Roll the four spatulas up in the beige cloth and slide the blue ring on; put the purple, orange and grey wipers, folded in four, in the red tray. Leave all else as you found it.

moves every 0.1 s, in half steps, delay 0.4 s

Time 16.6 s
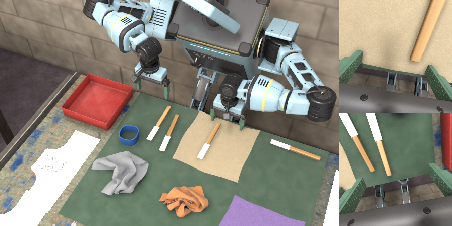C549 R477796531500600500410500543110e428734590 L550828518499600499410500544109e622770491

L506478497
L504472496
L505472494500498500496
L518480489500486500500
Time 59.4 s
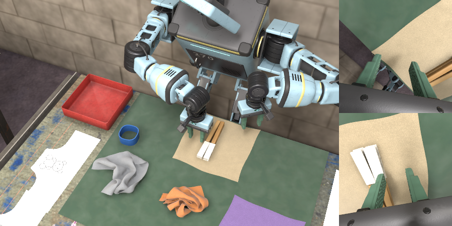C549 R518819492500600501410500543036e464763548 L569811502500600500402500480050e646766501

R483504495 L446510529500524500500e438486475
R492506500500500500497 L435514532500518500493
R494506503 L433516533500516500500
R494506503 L433516533500518500496
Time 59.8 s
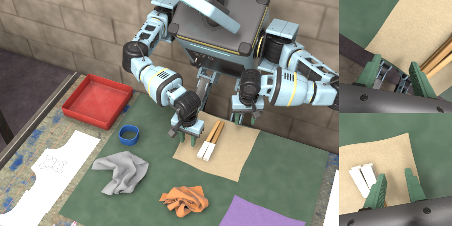C549 R510818487500600500410500543033e463765548 L564812506500600500400500505050e640766498

R494508503 L432516532501518501500
R496508502 L433516533501518501496e420498489
R496506502 L432516532499518501500e415494494
R494506503 L432514532499518501496
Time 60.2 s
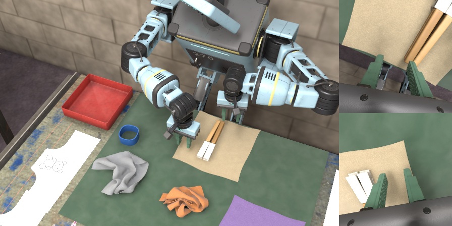C549 R507819486500600500410500543030e461765549 L550815513501600500402501521042e624764492

R494506503 L432516535501518501500
R496510502 L447518527501514501500
R499516501 L476520514
R501522501 L496524502
